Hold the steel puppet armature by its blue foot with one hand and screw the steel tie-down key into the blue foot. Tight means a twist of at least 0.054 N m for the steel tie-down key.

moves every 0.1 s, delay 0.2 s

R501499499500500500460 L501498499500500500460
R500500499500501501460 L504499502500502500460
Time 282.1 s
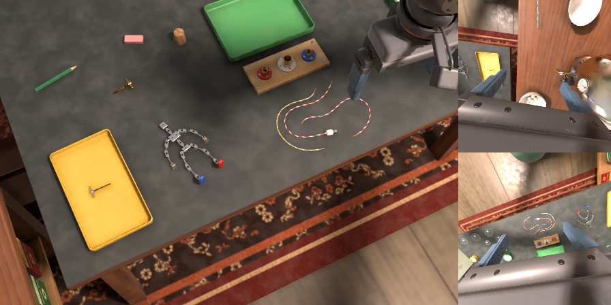C566 R551666350500600500406500467110e676628353 L389665280500600500406500467110e392652161

R497501500500502502460 L508501507500506500460e499494509
R492504501500503504460 L515504516500512500460e498491517
R486507502500505507462 L522509526500518500460e498484523
R481511502500508509500 L529515535500524500460e499476529
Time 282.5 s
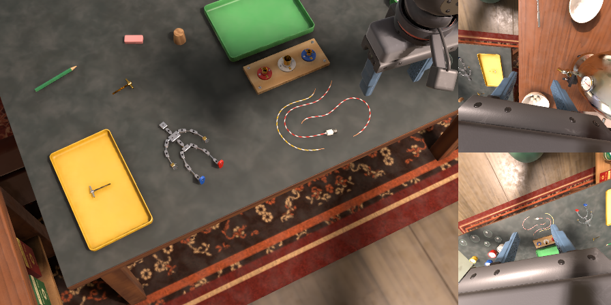C566 R549667350497600500405498469043e676629353 L392667283500600500403500475070e392651164

R477513502500509511500 L534519540500528501470e500473534
R475514502500510512500 L536525541501530500500e501474538
R474513503500510512500 L535530541501530500500e502476540
R474513502500510512500 L534535539501529500500
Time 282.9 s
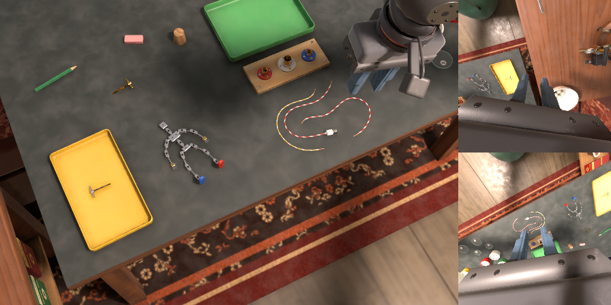C566 R541672351485599501403486479026e675632354 L403674297500600499400500508026e392644172

R474512503501510512500 L532538538500528500500
R474513503501510512500 L531540537500527500500
R475513503500510512500 L530541536501525500500e503492546
R476513503500510513500 L529543534501524500500e504495547
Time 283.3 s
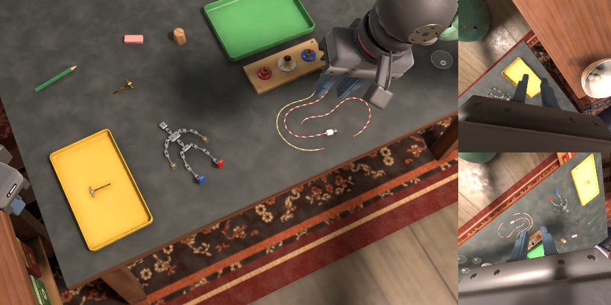C566 R529678353470595504405470493026e672637357 L416689314500600499412500547026e393636188

R476512503500510513500 L528544532501524500500e505499548
R475512503501510512500 L528546532501523499500e506502550
R475512504501509512500 L525545530501521499500e507505549
R474512503500510512500 L521544525501518500500e507508545
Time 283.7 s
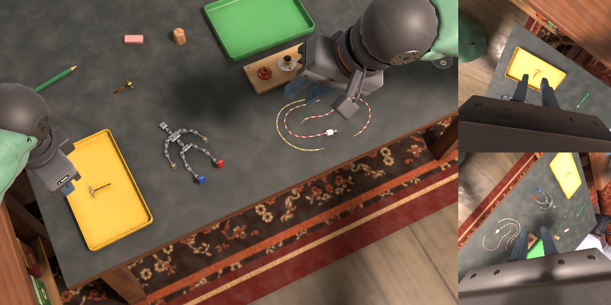C566 R517685355453588511412453509026e668644359 L429710330500600499436500577026e395634210

R475513504500510512500 L516542519501514500500e506511538
R477511503500509512500 L511536512501509500500e502518527
R481509503501508510500 L506528505501505500500e499524518
R485507502501507508500 L503520501e498522511
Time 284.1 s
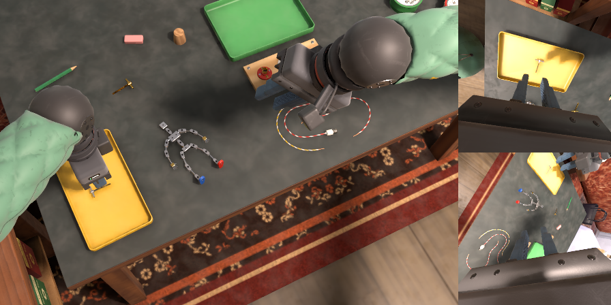C566 R508690356443580517422441519026e665648361 L436727338500600499453501588026e396636221

R490503501500505506500 L500512500e499514508
R496502500 L501506499
R500500500 L501501499
hold
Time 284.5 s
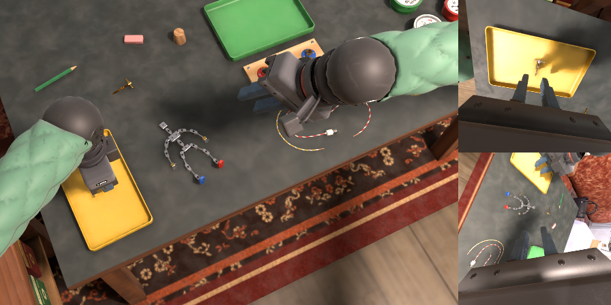C566 R501693357437574522430433525026e661654362 L437735339500600500456500590026e395644225

hold
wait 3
R502497499 L502497499
L502496499
hold
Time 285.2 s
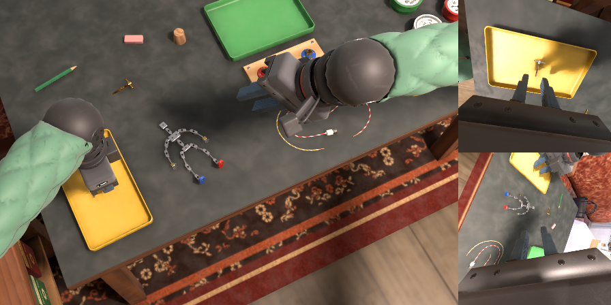C566 R501693357437574522430433525026e661654362 L437735339500600500455500590026e395644224

L501498499
hold
L501499499500500501488
L501501500
L501503500
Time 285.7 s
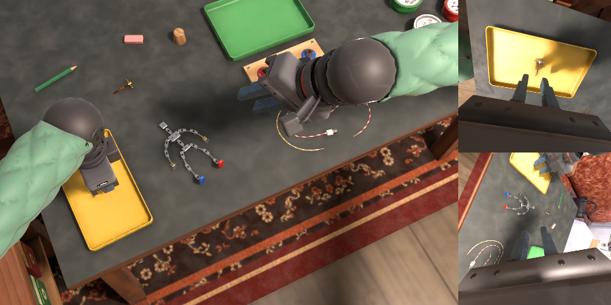C566 R502693357437574522430433525026e661654362 L437735339500600500455500590026e395644224

L500504500
L500504500
L500504501
L500504501
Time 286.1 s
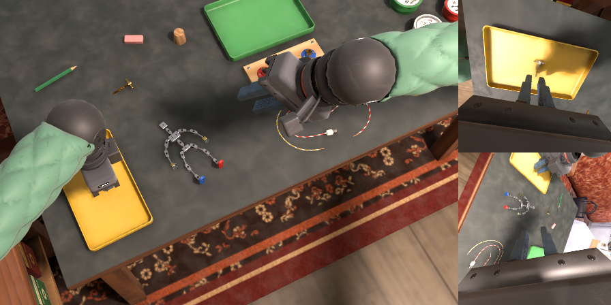C566 R502693357437574522430433525026e661654362 L437737339500600500455500590014e395644225

L500503500
L500503500
L500504500
L501504500
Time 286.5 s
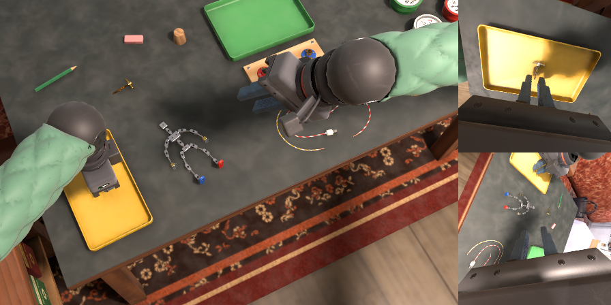C566 R502693357437574522430433525026e661654362 L436739340500600500455500590014e395645226

L501504500
L501504499
L500503499
hold
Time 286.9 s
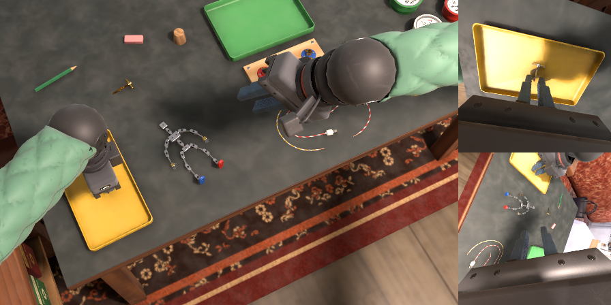C566 R502693357437574522430433525026e661654362 L436742340500600500455500590014e395647226

L501500500
hold
L501501499
L501501499
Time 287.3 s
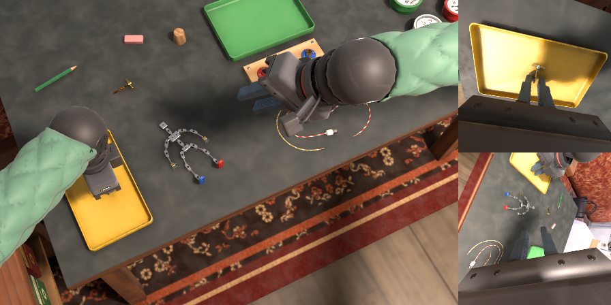C566 R502693357437574522430433525026e661654362 L436743340500600500455500590014e395647227

L501498499
hold
hold
hold
hold
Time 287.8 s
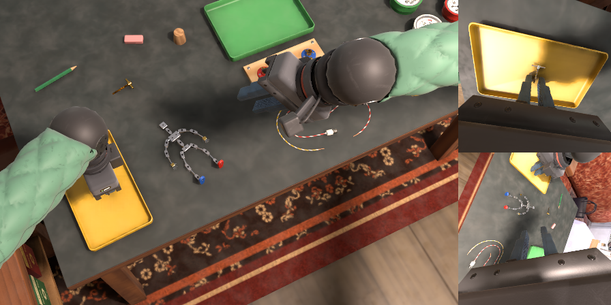C566 R502693357437574522430433525026e661654362 L436743340500600500455500590014e395647227

hold
hold
L501499499500500500486
hold
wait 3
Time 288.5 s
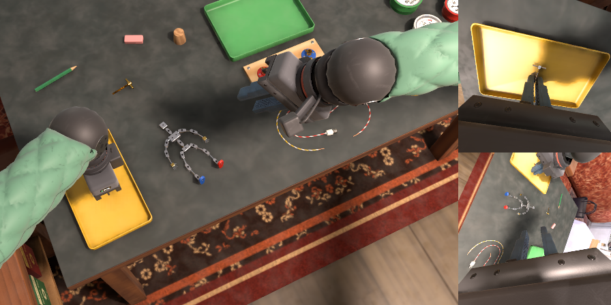C566 R502693357436574522430433525026e661654362 L436743340500600500455500590002e395647227

hold
L501495500
R501499500 L501491500
R500500500 L502485501499497501500
R499501500 L504481502498493502500
R499502500 L508479504497488503500
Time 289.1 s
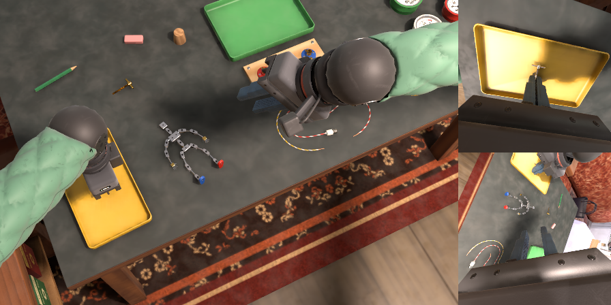C566 R501693357437574522430433525026e661654362 L436742340500600500455500589001e395646227

R499502501 L511480506496482505500e511486525
R498502501 L515483508495476506500e515483533
R498502501 L517485509493472507500e518485539
R498502500 L518488509492470507500e520487541
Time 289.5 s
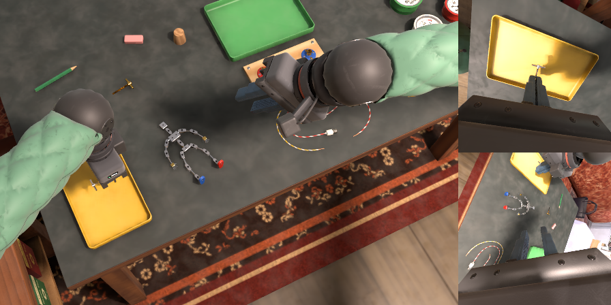C566 R500695358437574522430433525026e660655363 L439734342495600494437501578001e399640234

R498503500 L519488509491469506500e521489541
R498502500 L519488508491470505500e521492539
R499502500 L520488509490470504500e520495537
R499502500 L520489509490470503500e520497535
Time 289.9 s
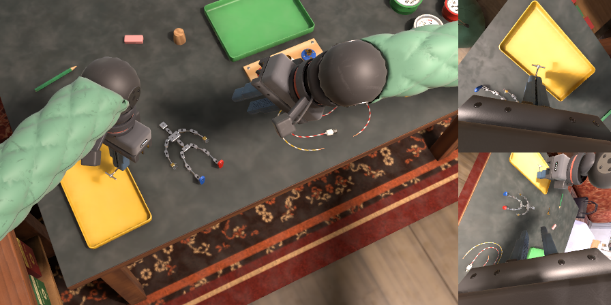C566 R499696358437574522430433525026e659655363 L447729346492597479410502543001e407634247

R498502500 L522489509490469502500
R498502500 L522490509490470501500
R498502500 L523490510489470499500
R499502501 L523491510490469498500e514507525
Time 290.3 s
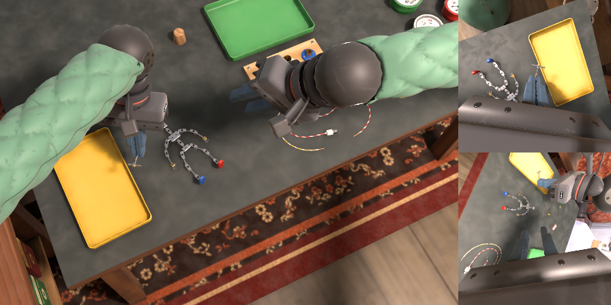C566 R498698359437574522430433525026e658656363 L454726349499594465400501506001e412632256

R498502501 L524491511490469497500e508515519
R498501501 L523490511491470496500e501526514
R498502500 L523492511491470495500e500525511
R498502500 L523493512492469494500e497527507
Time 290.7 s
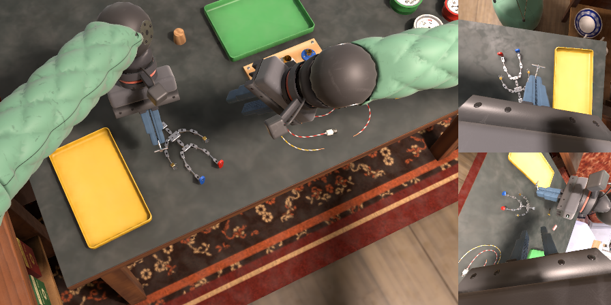C566 R497699359437574522430433525026e656657364 L464722355522587455409501458001e415637264

R498502501 L525493513493469493500e494530503
R498502501 L523494514493470492500e494526500
R497504501 L522495514494472492500e494526499
R495506502 L518495512496476493500e493527498
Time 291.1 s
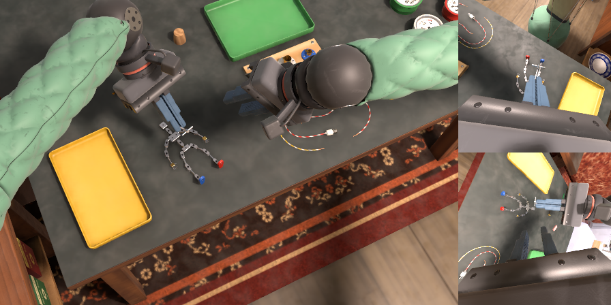C566 R496701360437574522430433525026e656658364 L473720360545580459432500426001e413643264

R491510502 L513497508497482495500e494523497
R489513503 L508497505499489497500e498513500
R489514504 L506498502500494498500e501506503
R492511504 Le502506505
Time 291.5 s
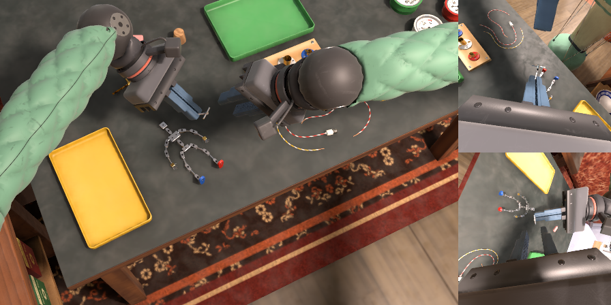C566 R493704361436574522430433525026e653660364 L480718365564572473461499408001e409651260

R494506501
R498502500
hold
hold
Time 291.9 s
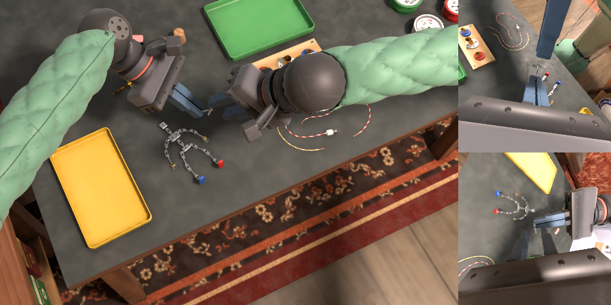C566 R489709363437574522430433525026e649662365 L481718366567571476466500406001e409652259

R501498500
hold
hold
R499501500
